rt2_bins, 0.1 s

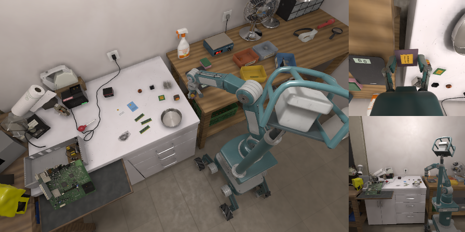R 499 194 108, 0 1 -100, -14 99 1, 43. Base. Camera -167 584 1161, 47 -17 -87, -43 -90 -6

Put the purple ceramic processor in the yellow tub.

0 127 109 129 128 128 124 132 128 128 128
